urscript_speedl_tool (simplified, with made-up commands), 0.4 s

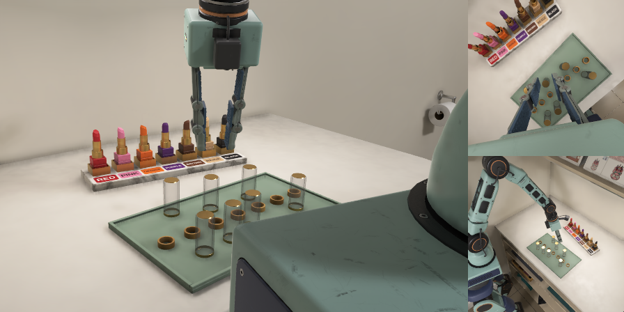R -20 202 658, -4 97 25, 98 -2 20, 32. Camera 328, 1 34 94, 100 -4 0

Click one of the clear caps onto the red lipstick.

speedl(in_tool([-0.213, -0.052, -0.021, -0.09, 0.15, 0.40]), a=5)
rq_move(196)
